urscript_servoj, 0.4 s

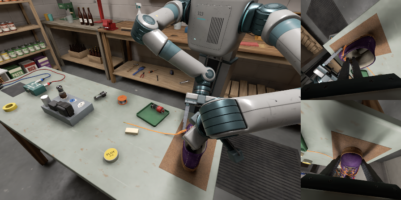R joints 89 -13 -122 105 -151 72 -65, 534 241 27, 66 35 -67, -47 88 0, 80. L joints 77 43 -81 78 111 -98 -59, 593 265 93, -41 -33 -85, 91 -16 -38, 12. Torso joints 699. Base. Camera 943 404 527, -54 -57 -62, -72 69 -2
servoj([1.5593, -0.2300, -2.1260, 1.8310, -2.6401, 1.2651, -1.1336]) # right
rq_move(95) # right
servoj([1.3513, 0.7559, -1.4102, 1.3593, 1.9425, -1.7035, -1.0374]) # left
rq_move(231) # left
set_torso([0.699])
set_base([0.000, 0.000, 0.0000])

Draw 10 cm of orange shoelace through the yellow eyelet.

servoj([1.5587, -0.2304, -2.1259, 1.8283, -2.6376, 1.2633, -1.1350]) # right
rq_move(115) # right
servoj([1.3407, 0.7535, -1.4113, 1.3802, 1.9331, -1.6856, -1.0210]) # left
set_base([0.000, 0.000, -0.0004])
